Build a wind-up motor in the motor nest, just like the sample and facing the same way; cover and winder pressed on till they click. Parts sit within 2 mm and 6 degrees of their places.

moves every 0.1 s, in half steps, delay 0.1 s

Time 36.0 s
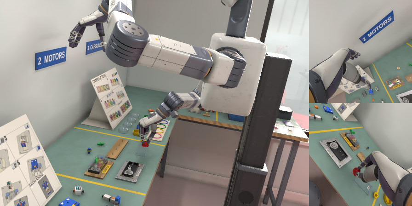C518 R507649568498600500401498488001t515534625i516556626m506544565r490542558l478541553e575615642 L445545538500600500598500480096t515512623i521394624m504394625r487393622l472396602e484528456

R464500413500536503500e460552375
R463500412500536503500e461542371
R463502412502532501500e462528374
R468510419502524501500e467516395
R471520433500516500500t502509498
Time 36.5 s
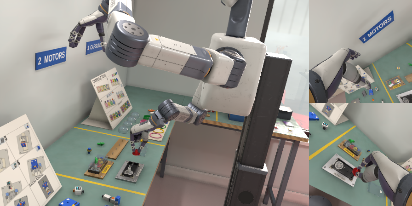C518 R498650545497600501402497517001t515534625i516556626m506544565r490542558l478541553e566624610 L445545537500600500598500480096t515512623i521394624m504394625r487393622l472396602e484528456

R483532461499508502500
R495536485
R502526501
hold
hold
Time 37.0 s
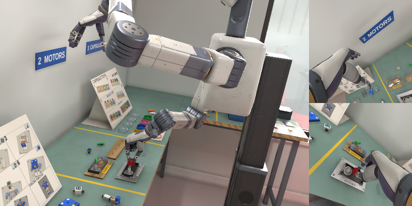C518 R496656540496600501402496521001t515534625i516556626m506544565r490542558l478541553e565625604 L445545538500600500598500480096t515512623i521394624m504394625r487393622l472396602e484528456

hold
R498502499
R497506497
R498510499501500498500
R500512500
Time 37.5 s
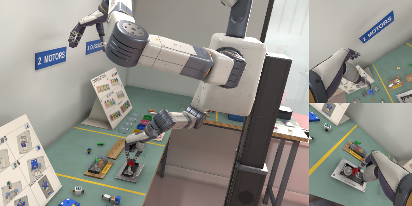C518 R495657540496600501402496521001t515534625i516556626m506544565r490542558l478541553e565625604 L445545538500600500598500480096t515512623i521394624m504394625r487393622l472396602e484528456

R500514500
R500516500
R500518500
R500520500
R500520500
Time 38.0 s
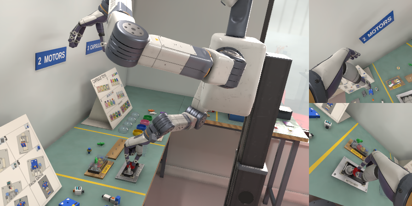C518 R495662540497600501402497521001t515534625i516556626m506544565r490542558l478541553e566625604 L445545538500600500598500480096t515512623i521394624m504394625r487393622l472396602e484528456

R500518500
hold
R500504500
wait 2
Rt501505499i500495499
Rt500499500i500499500
Rt500498500i500502500
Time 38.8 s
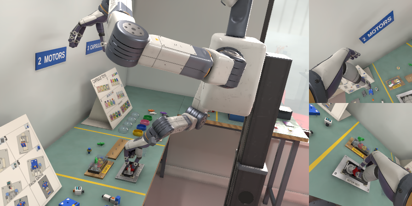C518 R495664540497600501402496521001t515534625i516556627m506544565r490542558l478541553e567625604 L445545538500600500598500480096t515512623i521394624m504394625r487393622l472396602e484528456

Rt500496500i500504500
Rt500492500i499511499m500500502r500500502l500500502
Rt500494500i499509499m500499505r500499505l500499504
Rt500499499i499504499m500500504
Rm500501504r500499505l501499504
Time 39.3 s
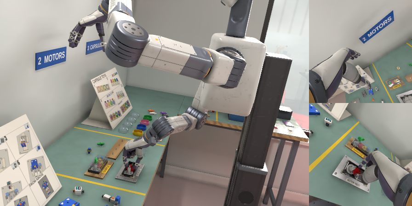C518 R495664540497600501402497521013t515526625i515565626m506544567r490541560l478540555e567625604 L445545538500600500598500480096t515512623i521394624m504394625r487393622l472396602e484528456

R500484500i500500499m500501503r500499503l501499503
R500454500i500500499m500500502r500500502l500500502e487496502
R504442522i500500501m500500502r500500501l500500501
R510454562500496500500i500500501m500500502r500500501
R515476595498494499500
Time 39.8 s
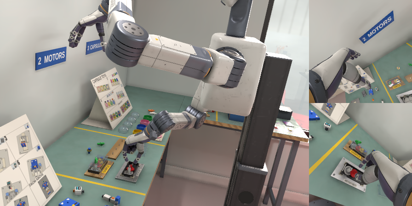C518 R496657541496600501402496521012t515528624i515566625m506544572r490540565l478539559e565625606 L445545537500600500598500480096t515512623i521394624m504394625r487393622l472396602e484528456

R519490609498490499500e531484607
R519498612500488497500m500500501e535474615
R517500611501488498500e538462615
R517500611501488498500e542452613
R519500612500488497500e543442612
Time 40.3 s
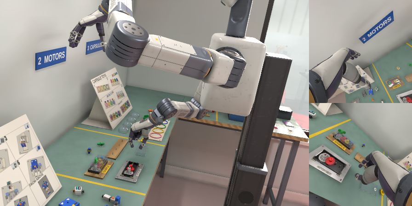C518 R500653568497600500401497512012t515528624i515566626m507544574r490540566l478539559e574619632 L445545538500600500598500480096t515512623i521394624m504394625r487393622l472396602e484528456

R519500612500488497500e543432609
R518500614500488497500
R518500614500486497500
R518500614498488499500
R518508604500490500500
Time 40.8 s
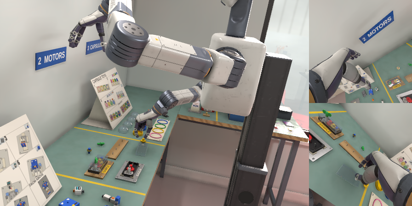C518 R505653601500600500400500499012t515528624i515566626m507544574r490540566l479539559e587595665 L445545538500600500598500480096t515512623i521394624m504394625r487393622l472396602e484528456

R516524588500492500500
R510538562
R503548530
R500540506
R500520497
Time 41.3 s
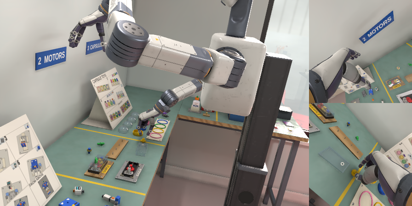C518 R508662617500600500400500495012t515528624i515566626m507544574r490540566l478539559e592587670 L445545538500600500598500480096t515512623i521394624m504394625r487393622l472396602e484528456

R500504500501500498500
hold
R500500500
R499506502
R499514504
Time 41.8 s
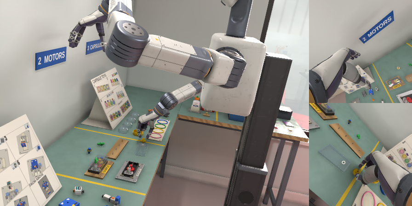C518 R508663617500600500400500495012t515528624i515566626m507544574r490540566l479539559e592588670 L445545538500600500598500480096t515512623i521394624m504394625r487393622l472396602e484528456

R499518507
R500516503
R500512500
R500508500
hold
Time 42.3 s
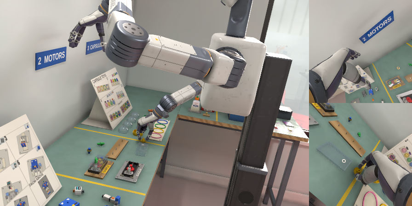C518 R507666618500600500400500495012t515528624i515566626m507544574r490540566l479539559e592589669 L445545538500600500598500480096t515512623i521394624m504394625r487393622l472396602e484528456

hold
Rt500504500i500494499
hold
Rt500504500i500494500
Rt500504500i500496500
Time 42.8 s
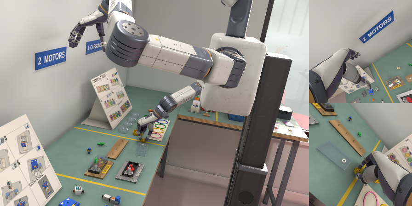C518 R507667618500600500400500495005t515532624i516560625m507544574r490540566l478539559e592589669 L445545538500600500598500480096t515512623i521394624m504394625r487393622l472396602e484528456

Ri501496500
Rt500504500i501495500
Rt500502499i500497499
Rt501506498i501493497m500500497r500500498l500500498
Rr500500497l501500497
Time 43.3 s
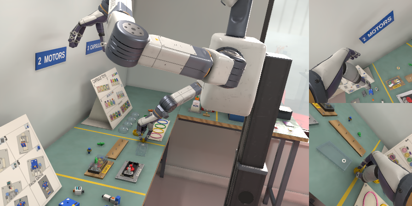C518 R507667618500600500400500495001t515534624i516557625m507544573r490540565l478539559e592589669 L445545538500600500598500480096t515512623i521394624m504394625r487393622l472396602e484528456

Rt500507498i501493498m500500497r500500497
Rm500500497r500500497l501501497
Rm500500497r500500497
Rt501507498m500500497r500500497l500500498
R500486500m500500497r500501497l500500498
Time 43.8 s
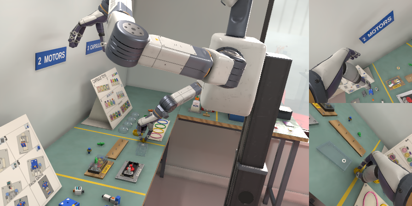C518 R507667618500600500400500495001t515534624i516557625m507544568r490540560l479540555e592589669 L445545538500600500598500480096t515512623i521394624m504394625r487393622l472396602e484528456

R500460497e494478516
R497438482m500500497l500501499
R493428454499504502500
R488434426499508502500r500501499l500501499
R485454407502510501500
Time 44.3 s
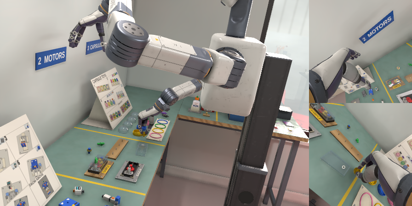C518 R506652609499600500400499498001t515534624i516557625m507544565r490541558l478541553e589590669 L445545538500600500598500480096t515512623i521394624m504394625r487393622l472396602e484528456

R484478396502512501500
R484492391500512503500e453592414
R483496389500512503500e450584406
R483500389500512500500e450576396
R483500392500512500500e454566391
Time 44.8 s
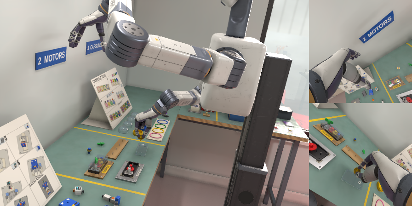C518 R502649584498600500400498507001t515534624i516557625m507544565r490542558l478541552e580608652 L445545538500600500598500480096t515512623i521394624m504394625r487393622l472396602e484528456

R483500392500512503500e458556389
R484500391500512503500e458546387
R484500391500512503500e460534388
R485504399500510503500e465522398
R487514412502506501500e473514415
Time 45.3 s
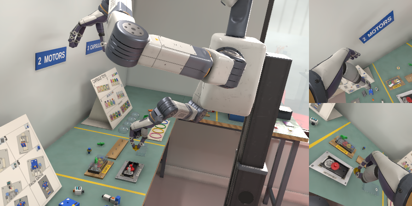C518 R498650554496600501402496519001t515534624i516557625m507544565r490542558l478541552e567623617 L445545538500600500598500480096t515512623i521394624m504394625r487393622l472396602e484528456

R492526440500504500500
R497536470
R501534493
hold
R500504503
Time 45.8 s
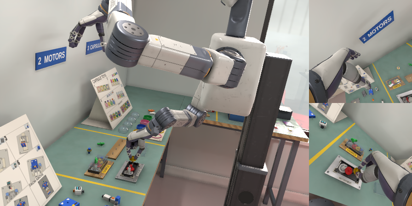C518 R497656545496600501402496521001t515534624i516557625m507544565r490542558l478541552e566624610 L445545538500600500598500480096t515512623i521394624m504394625r487393622l472396602e484528456

hold
hold
R498504499
R497508500
R499510502
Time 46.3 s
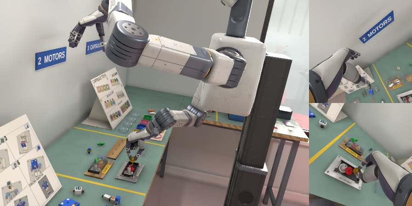C518 R497657545496600501402496521001t515534624i516557625m507544565r490542558l478541552e566624610 L445545538500600500598500480096t515512623i521394624m504394625r487393622l472396602e484528456

R500512500
R500514500
R500516500
R500518500
R500518500
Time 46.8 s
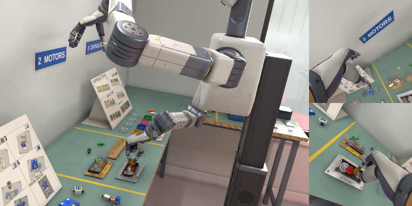C518 R497661546496600501402496521001t515534624i516557625m507544565r490542558l478541552e567625610 L445545538500600500598500480096t515512623i521394624m504394625r487393622l472396602e484528456

R500518500
R500516500
R500510500
hold
hold
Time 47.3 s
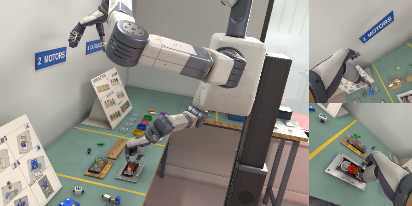C518 R496664546496600501402496521001t515534624i516557625m507544565r490542558l478541552e568625610 L445545538500600500598500480096t515512623i521394624m504394625r487393622l472396602e484528456

Rt501503499i501497499
Rt500499500i500499500
Rt500498500i500502500
Rt500496500i499504500
Rt500495500i499507500m500500502r500500502l500500502
Rt500495500m500501504r500499504l500500503
Rt500498500m500500504l500500503
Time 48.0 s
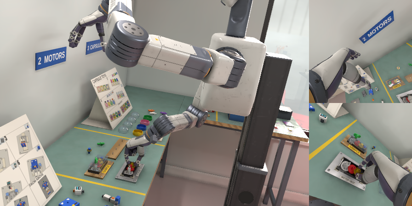C518 R496664546496600501402496521009t515529624i515563626m507544566r490542559l478541553e568625610 L445545538500600500598500480096t515512623i521394624m504394625r487393622l472396602e484528456

Rt500501500m499500504r500500504l501498503
R500486500t500500501i500501500l501498503
R500462500m500500502r500500502l501499503e489498504
R484450510t500499500m500500502r500500502l500500502
R455456524m500500502l500500502
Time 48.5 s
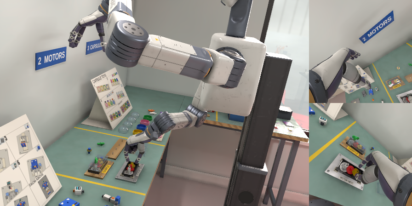C518 R496658546496600501402496521012t515528625i515566626m506544571r490541564l479539558e566624611 L445545537500600500598500480096t515512623i521394624m504394625r487393622l472396602e484528456

R427472538m500500502r500499501
R415488545500500497500m500500502r500499501
R408498550e449480522
R408500550e446476522
R408498550498500499500
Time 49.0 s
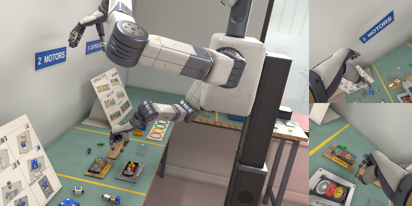C518 R474655557498600501402497521012t515527624i515566626m506544574r490540566l479539560e554620615 L445545538500600500598500480096t515512623i521394624m504394625r487393622l472396602e484528456

R411498550
R411500550500500497500
R408500550
R417506544
R434522536500500500500
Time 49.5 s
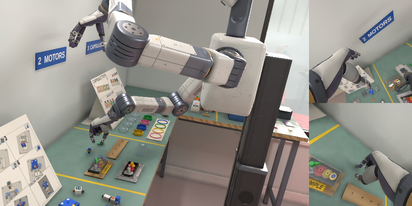C518 R451655570500600500402500521012t515527624i515566626m506544574r490540566l479539560e541613616 L444545538500600500598500480096t515512623i521394624m504394625r487393622l472396602e484528456

R458534524
R482540511
R496534502e500500500
hold
R500504500
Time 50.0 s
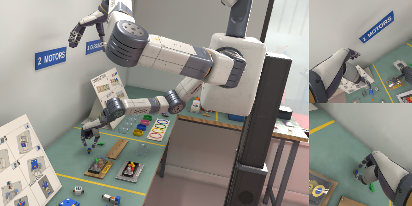C518 R445663573500600500402500521012t515527624i515566626m506544574r490540566l479539560e539612615 L445545538500600500598500480096t515512623i521394624m504394625r487393622l472396602e484528456

hold
hold
R503508500
R504516501498500499500
R503520500
R500516500
